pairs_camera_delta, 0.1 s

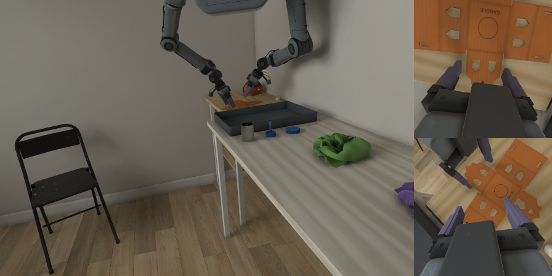R 255 -287 1734, -40 78 49, 37 -35 86, 94. L 150 -224 1799, 46 78 42, 33 29 -90, 94. Base. Camera 442, -10 -93 -34

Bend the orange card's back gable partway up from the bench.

R: position x=+0 y=+0 z=+0 | L: position x=+5 y=+3 z=+0 rotation rx=-0.4 ry=-3.7 rz=-1.4
